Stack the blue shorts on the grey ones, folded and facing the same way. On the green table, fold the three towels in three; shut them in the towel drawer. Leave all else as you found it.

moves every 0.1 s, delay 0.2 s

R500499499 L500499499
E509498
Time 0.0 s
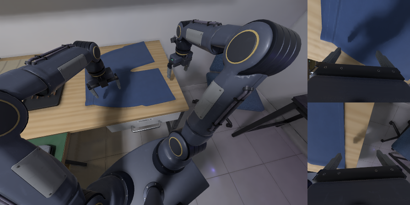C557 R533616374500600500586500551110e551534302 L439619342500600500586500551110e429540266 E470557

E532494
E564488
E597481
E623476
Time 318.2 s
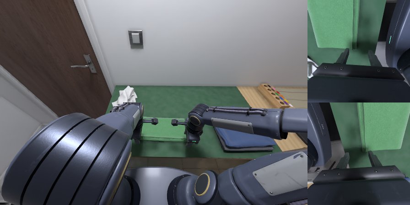C549 R543648312500600500507500600060e586541268 L479647316500600500494500400060e479536258 E500549

L500496500
hold
hold
hold
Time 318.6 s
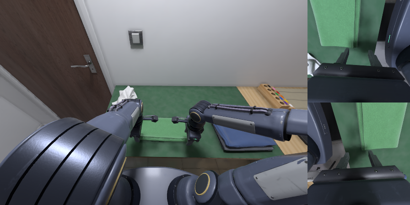C549 R543644313500600500507500600060e585539265 L479643317500600500494500400060e478536256 E500549

hold
hold
L500501499
hold
hold
L499499499
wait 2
L499501498499500500500
L498504497498500501500e495499507
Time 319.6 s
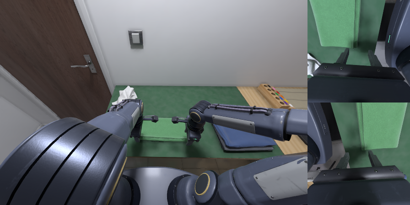C549 R543644313500600500507500600060e585539265 L479644317500600500494500400060e478536256 E500549

L497507496497500502500e489497512
L496508495497499503500e486497515
L496509495497499504500e483497518
L497509496497500503500e479497520
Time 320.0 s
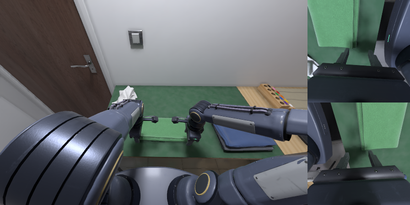C549 R543644313500600500507500600060e585539265 L478645316498600497494497400060e475535259 E500549

L498507498498500502500e476497520
L500505500500500502500e473497519
L502502503503501501500e471498516
L504499507505501499500e470499514
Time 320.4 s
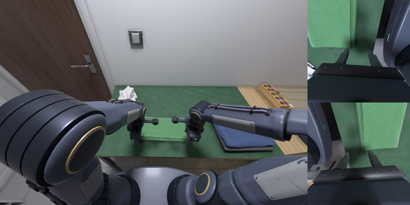C549 R543644313500600500507500600060e585539265 L477649314494600493495492400060e467534267 E500549

L506496509506500498500e471500511
L508494511507499497500e473500508
L508492511508499497500e475501506
L507491511508500497500e478501503
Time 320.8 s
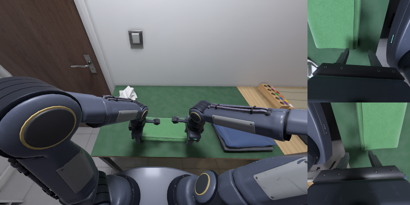C549 R543644313500600500507500600060e585539265 L479649317494600499494499400060e455533273 E500549

L507491510507500496500e482501501
L506492508506500497500e487501500
L503494505504500498500e491500500
L501496502e495500500
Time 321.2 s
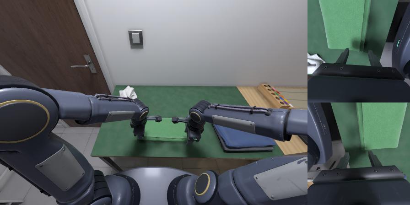C549 R543644313500600500507500600060e585539264 L482646323499599510495510401060e445534274 E500549

hold
hold
L500500499
hold
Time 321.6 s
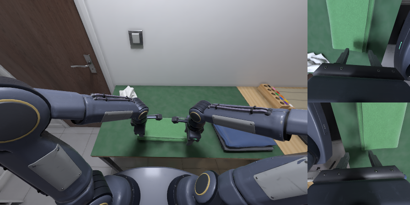C549 R543644313500600500507500600060e585539265 L483644324500599513495513401060e443534274 E500549

R499504504502499500506 L500503499501499500506
R495512513505499500500 L500511500
R492519519508499500512 L500518500500500500512
R490521521510499499500 L500520501
R492523517508499499500 L500521501
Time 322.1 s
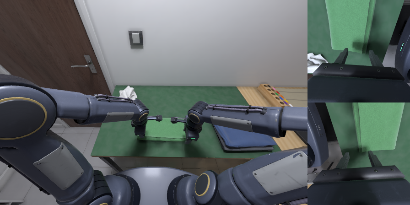C549 R542647317500600505506495600060e586541269 L484648325500599514496514401071e444534276 E500549

R496525510 L500524502501500499500
R499523504 L500523501
R500515500501500500500 L499516500
R499509499 L499509499
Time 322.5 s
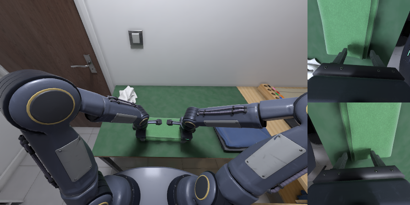C549 R540658323501599513505487599072e588546283 L484658325501599514496514401072e450536282 E500549

R499507499 L500507499
R500508499 L500508500
R500508499 L500508500
R500506499 L499506499
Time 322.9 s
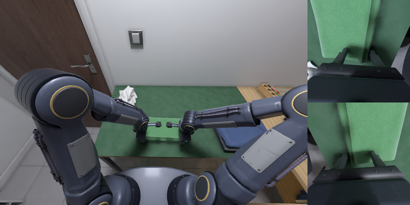C549 R539662323501599514505486599072e587549288 L484662325501599514496515401072e454538286 E500549

R500504499 L499503499
hold
hold
R500503500501500500493 L499503500500500500494
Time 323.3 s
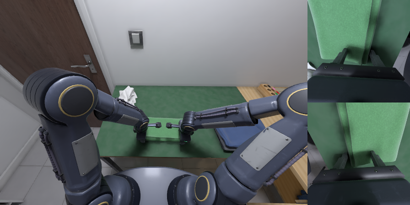C549 R539664323501599513504487599072e587550290 L484664326501599514496514401071e456539288 E500549

R500503501501500500487 L499503501501500500488
R500503502
R500503503501500500480 L500502502501500500481
R500502505 L499502503
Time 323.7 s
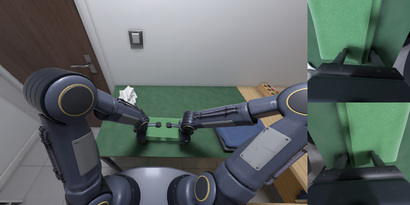C549 R539664323501599513504487599072e587550291 L484664326501599514496514401066e455539289 E500549

R500502503501500500493 L499501503500500500493
R500501503 L499501503
R500501501500500500493 L499501501500500500494
R500501502 L499501502
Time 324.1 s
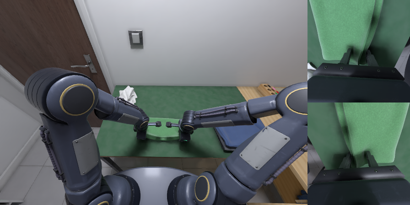C549 R539664324501599514504486599046e587550291 L484664327501599514496514401045e455539289 E500549

R500501500500500500493 L499501500500500501493
R500501501 L499501501
R501501500499500500493 L499501499499500500493
L499501500
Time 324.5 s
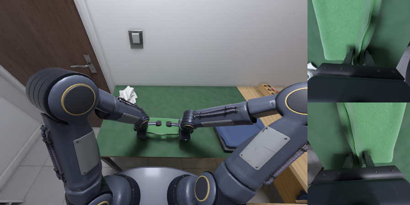C549 R539664326501599515504485599033e587550291 L484664328501599515496515401033e456539289 E500549

R500502500499500500493 L499501500499500500493
R501502501 L499501501
R501502500499500500493 L499501500500500501492
R500502501 L499501501
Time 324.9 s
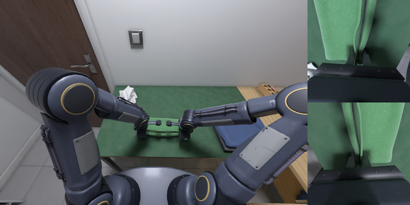C549 R539664326500599515504485599020e588550291 L484664329501599515496515401020e455540289 E500549

R500502500499501500494 L499501501499500500494
R501502501e503504504 L499501501
R501502501500500500494e504504503 L499501502500500500494
R501502502500500500494 L499502502500500500494
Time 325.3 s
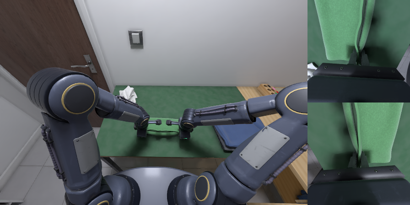C549 R539664327500599514504486599011e588551292 L484664330501599514496514401012e455540290 E500549

R501501502500500499495 L499501502500500500495
R501501502500500499495 L499501502501500500495
R501502502500500500495 L499502502501500500495
hold
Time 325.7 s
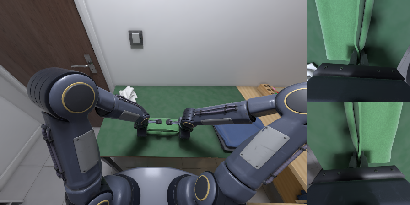C549 R540664328500599514505486599009e589551292 L484664330501599514496514401009e455540291 E500549

hold
R501490504 L499490503
R501478507 L499477507
R501469511501500499500 L499469511501500500500
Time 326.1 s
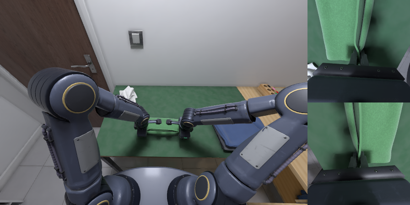C549 R540664328500599514505486599009e589552293 L484664331501599514496514401009e455540291 E500549

R501466514502500499500 L500466513502500500500
R501463516503500500500 L500464516503500500500
R501465516503500500500 L500465516503500500500
R501464517503500500500 L500464517503500500500
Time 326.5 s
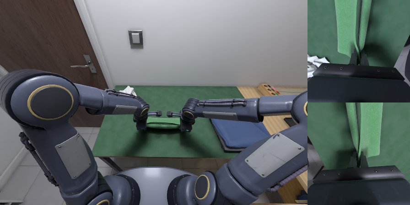C549 R540650333501599515505485599009e588547284 L484650336501599516496516401009e448537284 E500549

R501465517503500499500 L500465517504500500500
R501465517504500499500 L500466517504500500500
R499465516504499500500 L498466516504500500500
R491471514504499500500 L490471512504499500500
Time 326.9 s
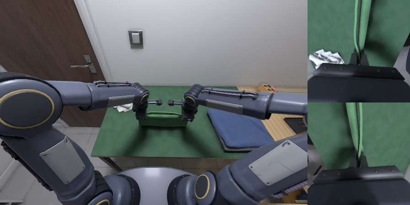C549 R540635341501598519505481598009e587544277 L484635343501598520496520402009e443535280 E500549

R483478512503498499500 L482478508503498500500
R479481511502498499500e498505516 L477481507502498500500
R479481511502498500500 L477481507502498500500
R479480511503497500500 L477480506503497500500
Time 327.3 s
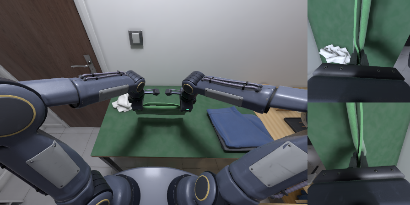C549 R537625346500597523503477597009e586543277 L481625348501597523498523403009e439535276 E500549

R480481510 L479481505
R487488506502499499500 L486488503
L495496501501499501500
hold
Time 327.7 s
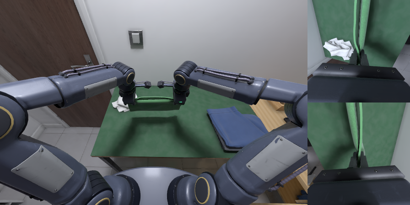C549 R528616351500597525500475597009e584544284 L472616351501597526500526403009e434534271 E500549

hold
hold
hold
hold
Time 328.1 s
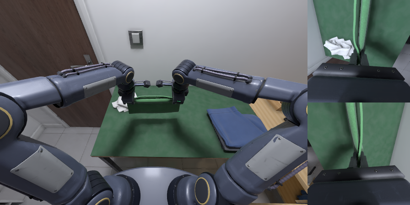C549 R526615352500597525500475597009e583545285 L470615351500597526501526403009e434534271 E500549

hold
hold
hold
hold
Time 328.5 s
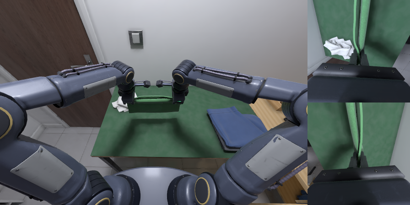C549 R526615352500597525500475597009e583545285 L470615351500597526501526403009e434534271 E500549

hold
hold
hold
hold
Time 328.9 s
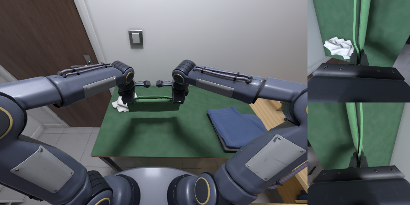C549 R526615352500597525500475597009e583545285 L470615351500597526501526403009e434534271 E500549

hold
hold
hold
hold
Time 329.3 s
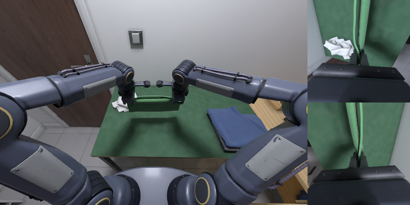C549 R526616352500597525500475597009e583545285 L470615351500597526501526403009e434534271 E500549

hold
hold
hold
hold
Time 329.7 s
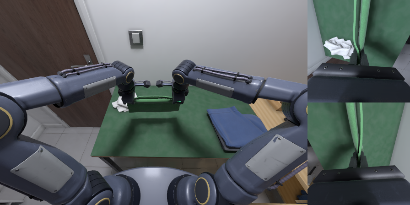C549 R526616352500597525500475597009e583545285 L470615351500597526501526403009e434534271 E500549

hold
B500500498
B499499493
B498498485
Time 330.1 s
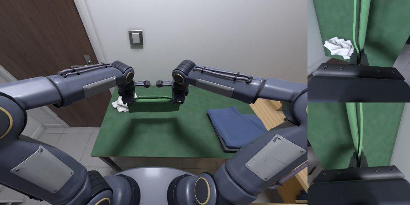C549 R526616352500597525500475597009e583545285 L470615351500597526501526403009e434534271 E500549

B497497478
B497496472
B496496466
B495495459
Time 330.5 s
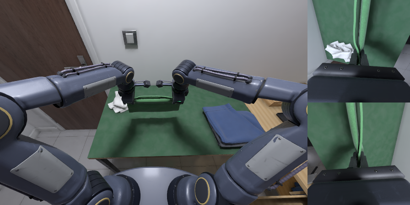C549 R526616352500597525500475597009e583545286 L470615351500597526501526403009e433534270 E500549

L499499499 B494494452
B494493447
B493493441
B492492437
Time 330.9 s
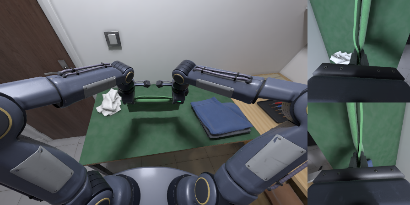C549 R526615352500597526499474597009e582545287 L470615351500597526502526403009e432534270 E500549

B491492433
B491491428
B491491425
B490490421
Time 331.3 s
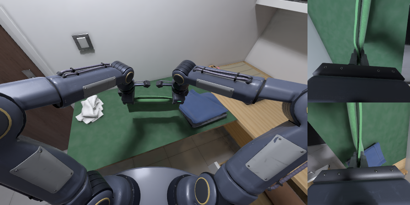C549 R526615352500597526499474597009e581545287 L470615351500596526502526404009e432534269 E500549

B490490419
B489490416
B489490417
B489490413
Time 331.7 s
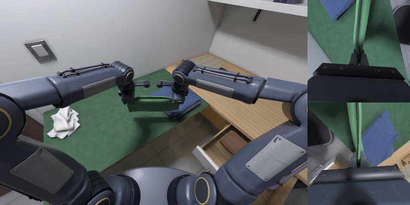C549 R526615352500597526499474597009e581545287 L470615351500596526502526404009e432534269 E500549

B490490415
B489490416
B489490415
B490490417
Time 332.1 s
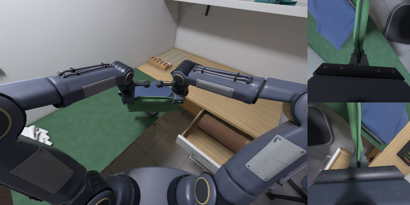C549 R526616352500597526499474597009e581544287 L470615351500596526502526404009e432534269 E500549

B490490419
B490490419
B491491426
B491491427
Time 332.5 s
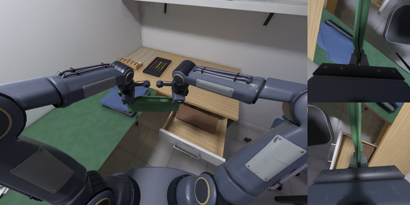C549 R526616352500597526499474597009e581545287 L470616351500597526502526403009e432534269 E500549

B491491430
B492492435
B492493440
B493494446
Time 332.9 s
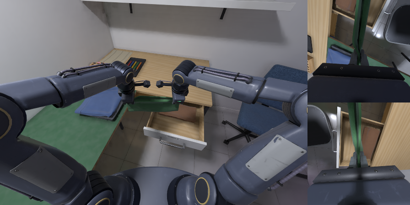C549 R526615352500597526499474597009e581545287 L470615351500596526502526404009e432534269 E500549

B494494452
B495494456
B496495463
B496496469
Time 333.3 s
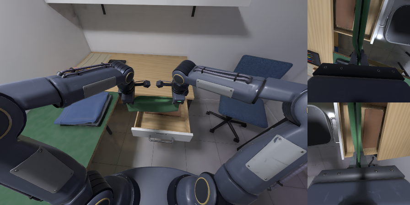C549 R526615352500597526499474597009e583545284 L470615351500596526502526404009e433534271 E500549

B497497475
B498498482
B499499490
hold
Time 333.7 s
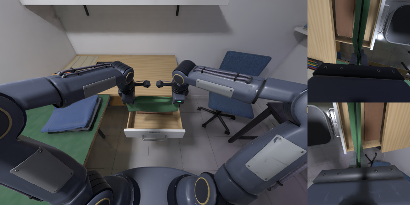C549 R526615352500597526499474597009e583545285 L470615351500596526502526404009e433534270 E500549

hold
R500499499500500500500 L500499499500500500500
hold
hold
hold
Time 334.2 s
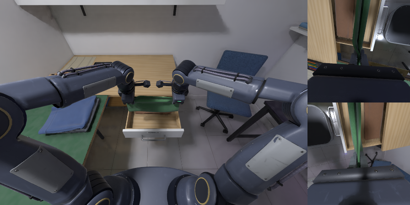C549 R526616352500597526499474597009e583545284 L470615351500597526502526404009e434534271 E500549

R500509509503501500500 L499509509503501501500
R500519519506501500500 L499519519506501501500
R499523523507500500500 L499524523507501500500
R499522523508500500500 L499523523508501500500
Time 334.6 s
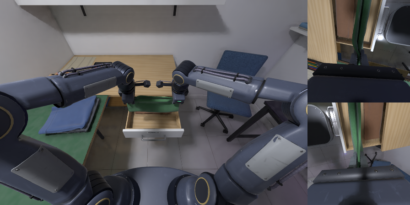C549 R526617354500596528499472596009e583545286 L470617353500596528502528404009e434534272 E500549

R499522522508501501500 L499522522508500501500
R500523523508500501500 L499523523508500501500
R500526521508500500500 L499526521508501501500
R499528518508500500500 L499528519507501500500
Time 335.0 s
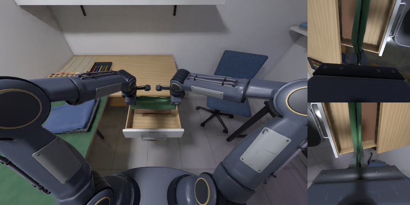C549 R526627363500593537499463593009e583549293 L470627362500593537502537407009e439536279 E500549

R499530517508500500500 L499530517507500500500
R500530517507500500500e497514520 L499530517508500500500
R500530516507500500500 L500530517508500500500
R500529515507500500500 L500529516507500500500
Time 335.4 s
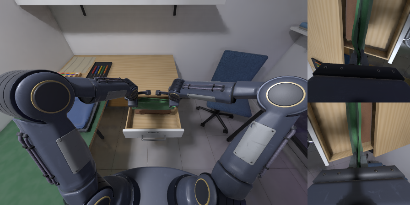C549 R526639372500589546499454589009e581553300 L470639371500589545501545411009e445539288 E500549

R500530512506500500500 L499530512506500500500
R500530508505500500500 L499530507505500500500
R500530505 L499530505
R500529504503500500500 L499529505503500501500
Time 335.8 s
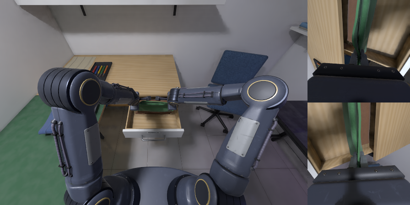C549 R526653378499585553499447585009e578559308 L470653378500585553501553415009e456544297 E500549

R500524501 L499524501
R500518497501500500500e501513510 L500517497501499500500
R500513495500500500500 L499513495500499500500
R500513494499500500500 L499514494499500500500
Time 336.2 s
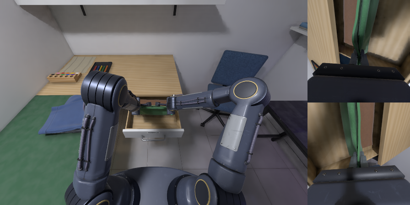C549 R526665380499583555499445583009e576565315 L470665379500583555501555417009e469551302 E500549

R500514491499500500500 L499515491498500500500
R500514489498500500500 L499514489498500500500
R500514487497500500500 L500514488498500500500
R500514487497501500500 L500514487497500500500
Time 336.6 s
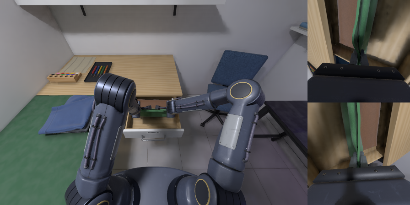C549 R526672378499585553499447585009e577569317 L470672377500585553501553415009e474555305 E500549

R500514487495500500500 L499514486494500500500
R500514486492500500500 L499514486492500500500
R500514486491500500500 L499514487491500500500
R500515486490500499500 L499515486490500500500
